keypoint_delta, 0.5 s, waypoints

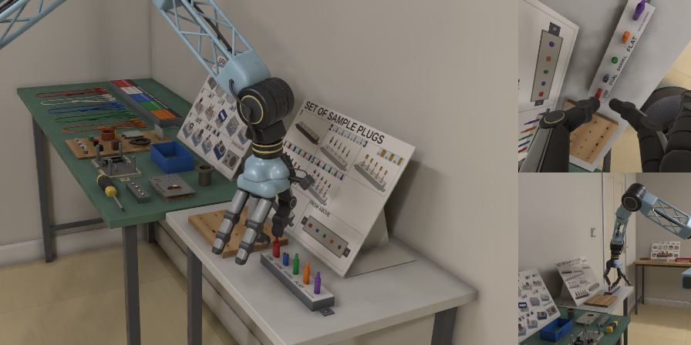R 44 590 1216, 8 99 9, -64 12 -75, 14, tips 0 -20 176, 30 124 158, 0 18 178, -30 124 158. Camera 676, 1 36 93, 100 -3 0

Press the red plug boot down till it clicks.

R501516501500500499500500499t500500500i500501500m500500500r500501500
